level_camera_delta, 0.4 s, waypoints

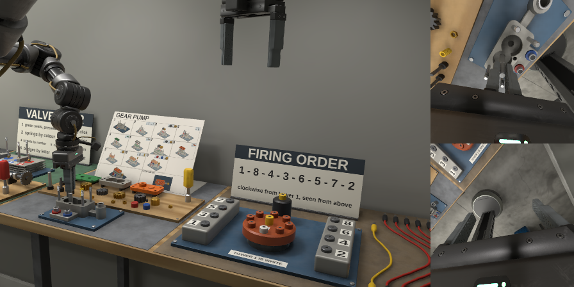R 59 -2 681, 0 100 0, 61 0 -79, 110. L -443 404 1132, 0 100 0, -6 0 -100, 11. Camera 484, 1 22 98, 100 -3 0

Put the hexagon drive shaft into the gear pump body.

R500500500 L500502500500500500515
